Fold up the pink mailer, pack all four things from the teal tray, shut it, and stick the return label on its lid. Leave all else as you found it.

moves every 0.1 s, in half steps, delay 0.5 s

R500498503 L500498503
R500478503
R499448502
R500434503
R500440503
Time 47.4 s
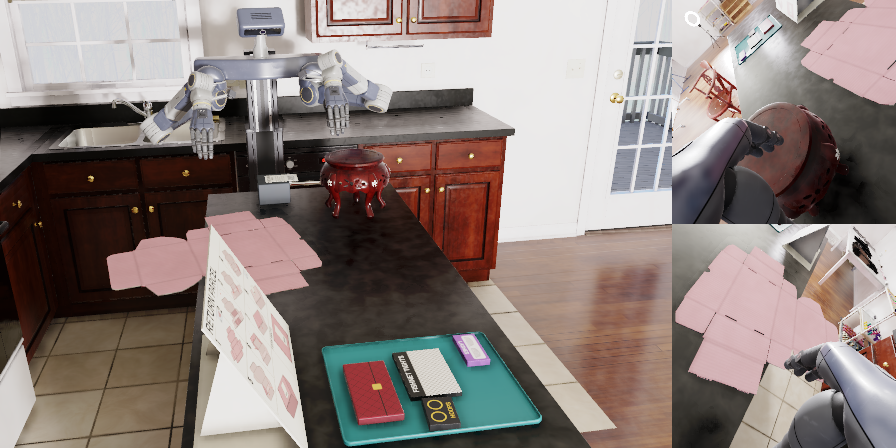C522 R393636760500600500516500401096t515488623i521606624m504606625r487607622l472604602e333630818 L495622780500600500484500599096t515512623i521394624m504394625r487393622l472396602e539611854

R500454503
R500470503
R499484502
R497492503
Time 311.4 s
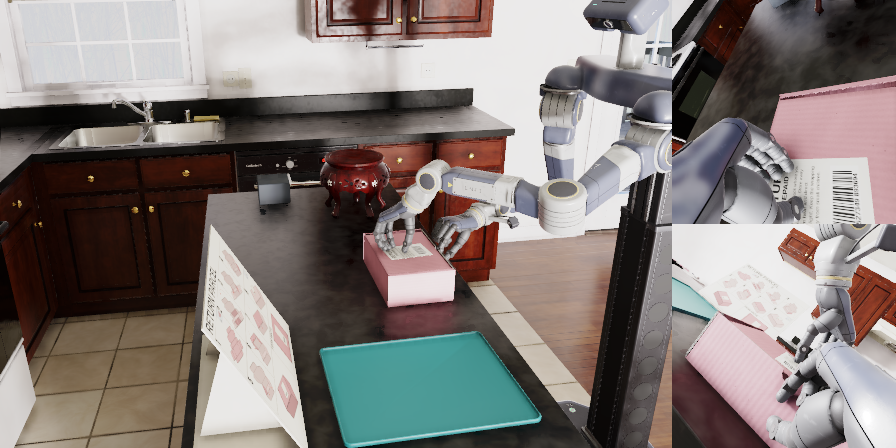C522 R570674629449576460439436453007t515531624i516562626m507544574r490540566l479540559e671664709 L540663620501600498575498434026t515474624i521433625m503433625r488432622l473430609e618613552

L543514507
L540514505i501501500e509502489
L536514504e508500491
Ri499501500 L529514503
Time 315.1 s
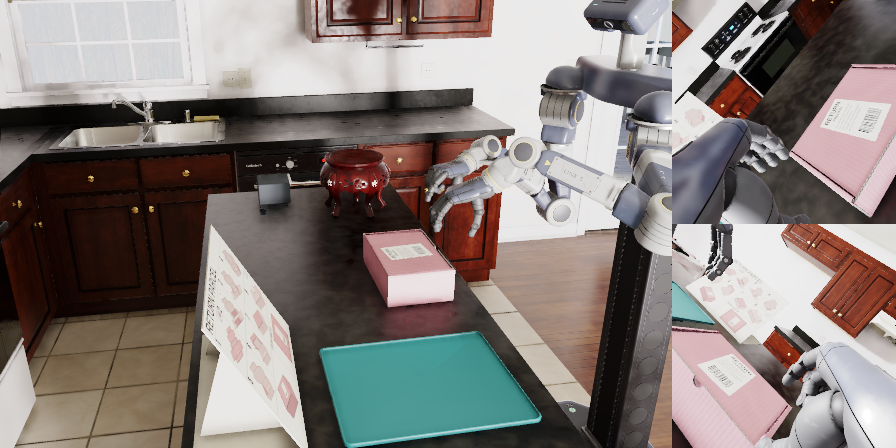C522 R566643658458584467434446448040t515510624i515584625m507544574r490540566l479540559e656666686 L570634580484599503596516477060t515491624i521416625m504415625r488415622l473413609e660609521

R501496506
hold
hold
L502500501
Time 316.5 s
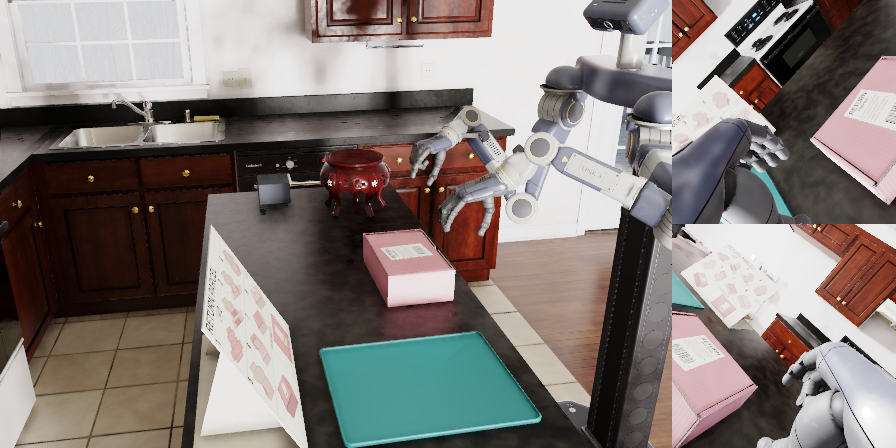C522 R560634674463588470431453445040t515510624i515584625m507544574r490540566l479540559e634660677 L572631575483598503597517485060t515491624i521416625m504415625r488415622l473413609e663609520

done
